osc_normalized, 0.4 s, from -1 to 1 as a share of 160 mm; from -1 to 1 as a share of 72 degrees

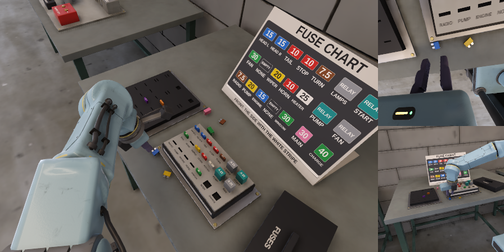R 373 418 58, 33 -3 -94, 2 -100 4, 23. Base. Camera 253 67 585, 37 51 -78, 82 -57 2

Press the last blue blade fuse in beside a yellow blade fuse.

[0.086, 0.006, -0.196, -0.001, 0.001, 0.009, 0.37, 0.000, 0.000, 0.000]
